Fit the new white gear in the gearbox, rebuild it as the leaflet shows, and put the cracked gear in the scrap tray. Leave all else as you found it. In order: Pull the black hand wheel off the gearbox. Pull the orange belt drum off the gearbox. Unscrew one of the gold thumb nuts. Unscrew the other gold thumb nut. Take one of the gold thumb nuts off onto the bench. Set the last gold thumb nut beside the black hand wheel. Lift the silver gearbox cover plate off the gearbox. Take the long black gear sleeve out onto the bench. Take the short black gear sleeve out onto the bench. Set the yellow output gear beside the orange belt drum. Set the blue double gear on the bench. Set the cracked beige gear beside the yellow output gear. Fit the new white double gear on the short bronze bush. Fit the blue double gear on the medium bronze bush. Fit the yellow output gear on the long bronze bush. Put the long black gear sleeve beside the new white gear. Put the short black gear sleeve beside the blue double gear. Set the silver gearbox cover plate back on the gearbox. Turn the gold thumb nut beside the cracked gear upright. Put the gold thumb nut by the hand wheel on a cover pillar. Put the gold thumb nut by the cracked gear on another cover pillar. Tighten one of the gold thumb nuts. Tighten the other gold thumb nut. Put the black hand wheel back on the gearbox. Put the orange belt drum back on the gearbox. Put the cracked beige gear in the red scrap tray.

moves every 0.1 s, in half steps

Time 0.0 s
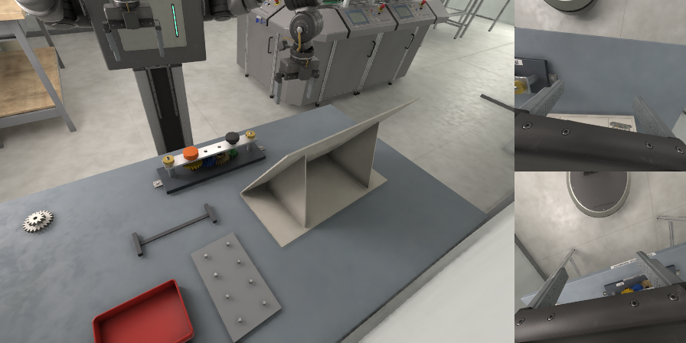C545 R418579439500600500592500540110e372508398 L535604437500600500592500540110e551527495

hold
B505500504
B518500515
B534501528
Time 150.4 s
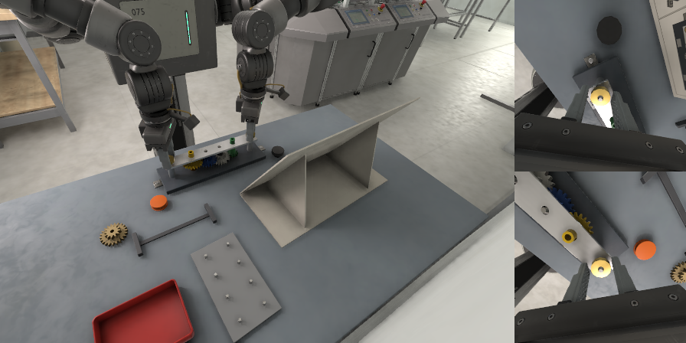C545 R447620374500600500503500400037e396515365 L501620407500600500489500401037e540529449

R500500500500372500500 L500500500500372500500e496492499
R500500500500374500500 L500500500500374500500
R500498500500374500500e498502499 L498498501500374500500e500504500
R501498502500372500500 L500500500500372500500e499504498
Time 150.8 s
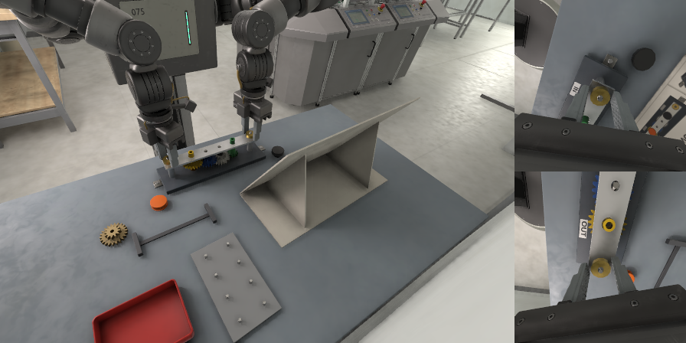C545 R447620374500600500587500450037e396515365 L501620407500600500579500438037e540529449

R500500500500374500500 L500500500500374500500e496492499
R499500498500374500500 L500500500500374500500
R500500500500412500484 L498500501500412500483
R500500500500480500500 L500500500500480500500e500498500
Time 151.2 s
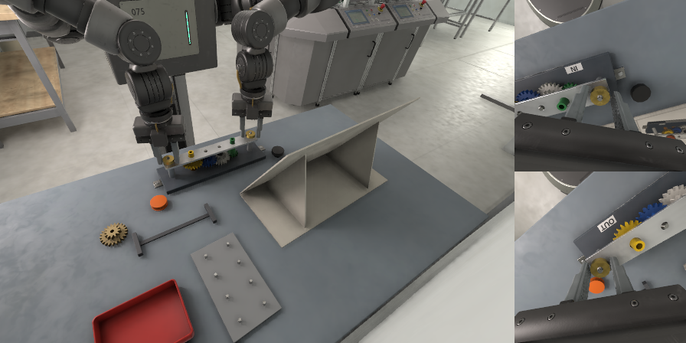C545 R447620374500600500598500519029e397514366 L501620407500600500600500505035e540529449

R501500502500548500500 L500500500500548500500
R501500502500594500500 L500500500500594500500
R501500502500618500500 L500500500500620500500e492482502
R501500502500628500500 L500500500500628500500
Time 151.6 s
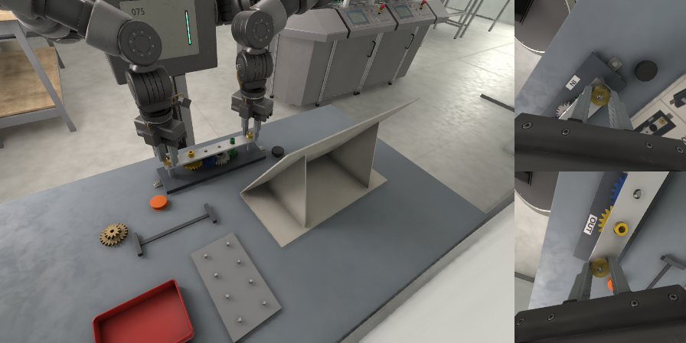C545 R447620374500600500589500454027e396516365 L501620407500600500581500441027e539527449

R501500502500628500490 L500500500500626500500
R501500502500626500500e493514490 L500500500500626500490e490482501
R501500502500626500500 L500500500500626500500
R501500502500628500500 L500500500500628500500
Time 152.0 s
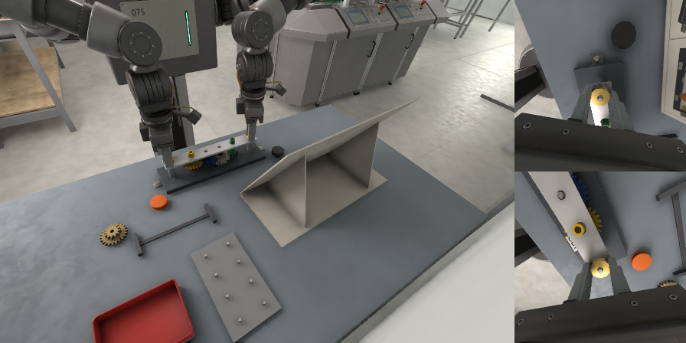C545 R447621374500600500520500402027e395520363 L501620407500600500505500400027e537523449

R501500502500628500500e495514489 L500500500500628500500e490482501
R501500502500628500500 L500500500500626500500
R499500502500626500500 L500500500500626500500
R499500502500626500500e496514493 L500498500500626500500e485480500
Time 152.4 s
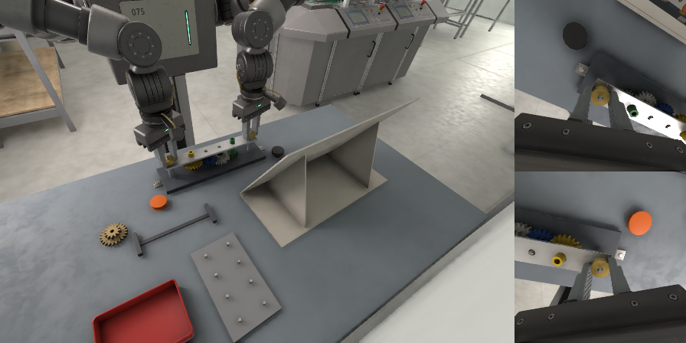C545 R447621374500600500444500417027e394523361 L501620407500600500433500426027e535520449

R499500502500626500500 L500498500500626500500
R501500502500628500500 L501498502500626500500
R501500504500626500500 L501498502500626500500e485480500
R501500504500626500500 L501498502500628500500
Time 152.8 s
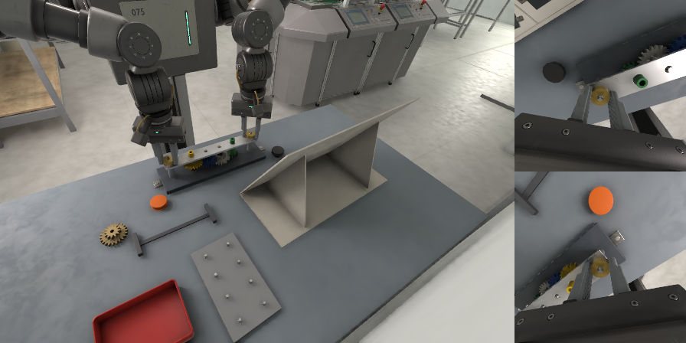C545 R447621374500600500400500503027e393527359 L501620407500600500401500517027e532516449

R501500504500612500500e499510496 L500500500500614500500e500500500
R501500504500588500500 L500500500500588500500
R501500502500470500500 L501500502500472500500e498496501
hold
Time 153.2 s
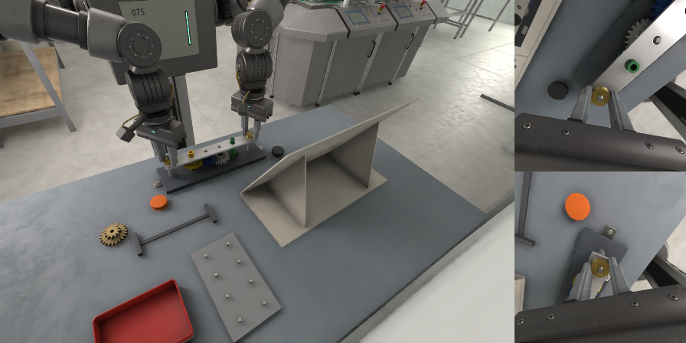C545 R447621374500600500407500536027e392528358 L501620407500600500412500548027e532516449

R501500502500464500500
hold
hold
R501500502500522500500
R501500502500544500500
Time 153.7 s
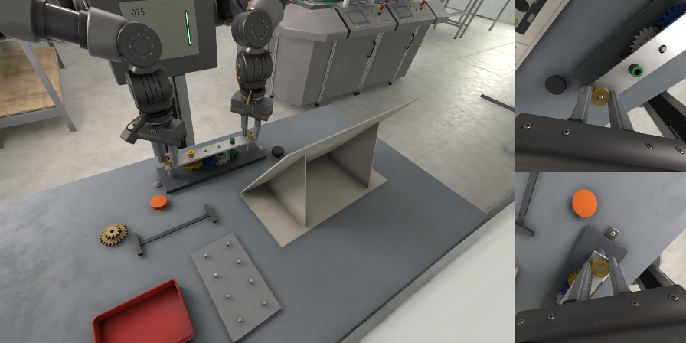C545 R447621374500600500403500525027e392527359 L501620407500600500406500535027e531515449

R501500502500554500500
R501500502500556500500
R501500502500556500500
R501500502500556500500
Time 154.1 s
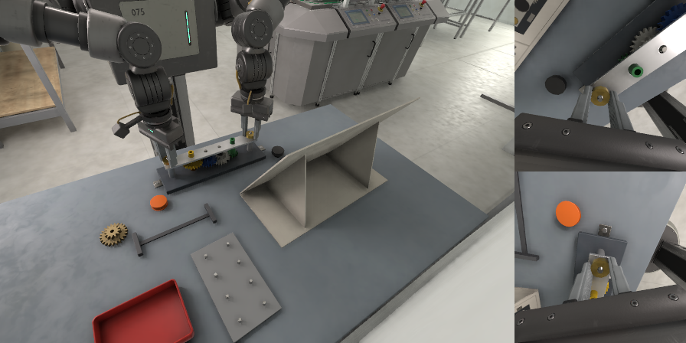C545 R447621374500600500420500560027e392529358 L501620407500600500406500535027e531515449

R501500502500556500500e504488505
R502500501500556500500
R502500501500556500500e501494502
R502500501500556500500
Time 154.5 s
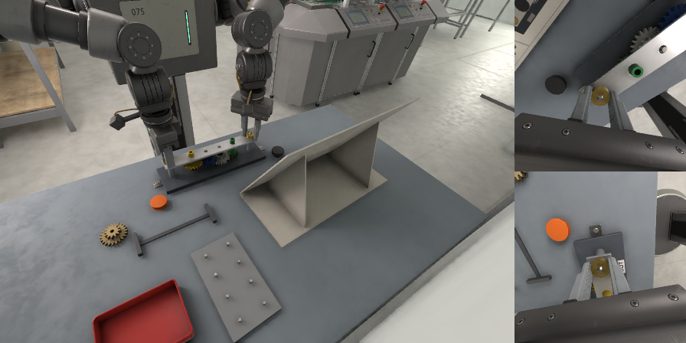C545 R446621374500600500445500584027e392528358 L501620407500600500406500535027e531515449

R502500501500556500500
R502500501500554500500
R501500502500496500500 L501500502500500500500
hold
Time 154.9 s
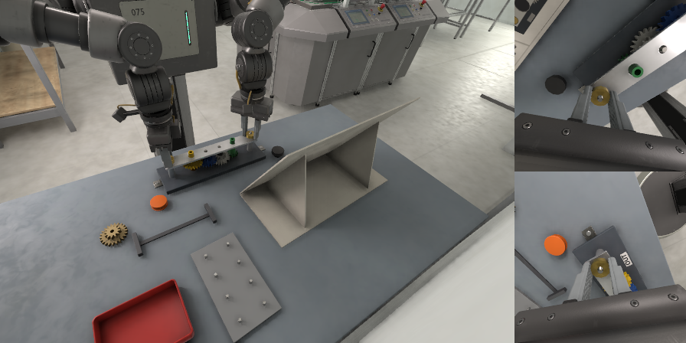C545 R446621374500600500477500597027e392529358 L501620407500600500406500535027e531515449

hold
hold
hold
R501500502500498500515 L501500502500500500515
hold
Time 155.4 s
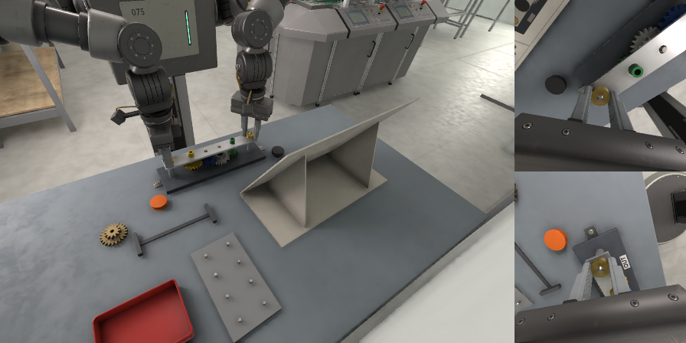C545 R447621374500600500466500594027e392529358 L501620407500600500406500535027e531515449

hold
hold
R499498498 L499498498
R499490498 L499484498
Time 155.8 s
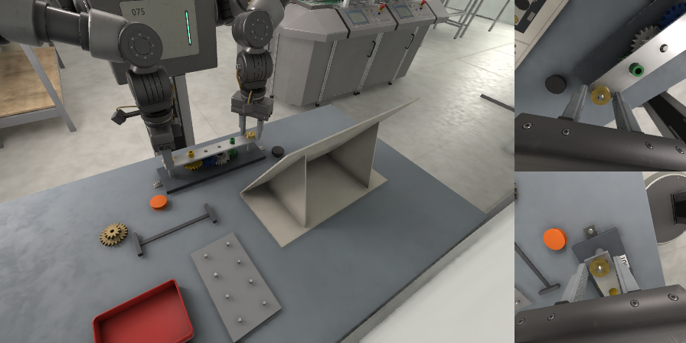C545 R447621374500600500465500594042e392529358 L501621407500600500406500535042e531515449

R500480500 L500468500
R499474498 L502460501500490500500
R499474496500498500503 L507462502500476500505
R497474490e492472509 L516476499500448500500
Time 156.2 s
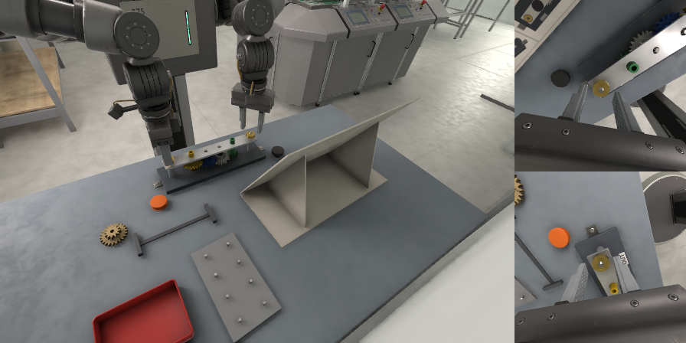C545 R447616373500600500464500593042e391526359 L502613407500600500404500527046e531511452

R498476486500496500509e493468511 L527492498500420500506
R498484473500494500500e489478505 L535502498500398500500
R496496459500490500505 L540504501500386500504
R494506452500488500500 L540506501500382500500
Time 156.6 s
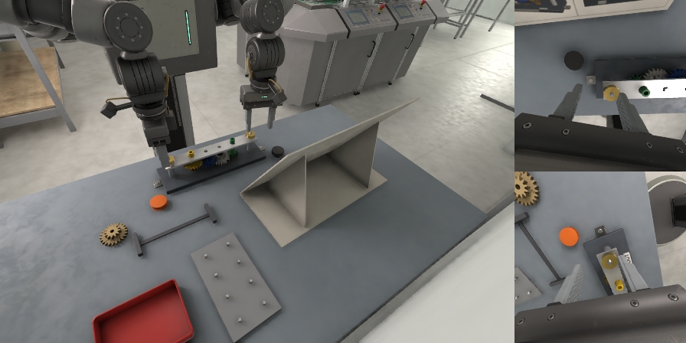C545 R446613369500600500462500592056e389522360 L507613407500600500404500472056e537514455

R494512454500488500503 L537506497500382500503e524520512
R495516456500490500500 L537514499500380500500e521524508
R494520460500490500500 L539520499500378500500e525530507
R495528462498490501500 L540528501500380500500e526538505
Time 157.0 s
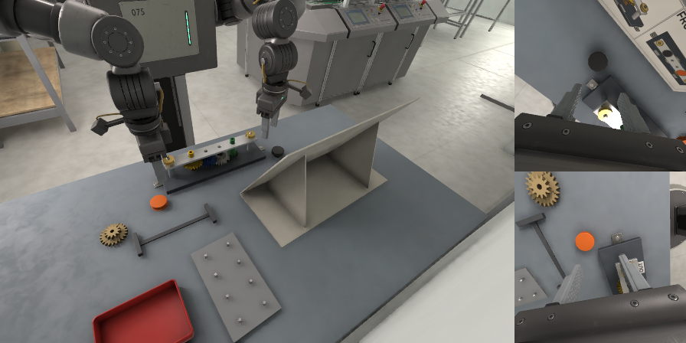C545 R445616359500600501453499588059e387525358 L516615407500600500468500405059e542519457

R497536461498490501500 L539530499500382500500
R496538466500492500500 L533530499500396500500
R496536472499494498500 L527526500500414500500
R497532484499496498500 L517530501500444500500
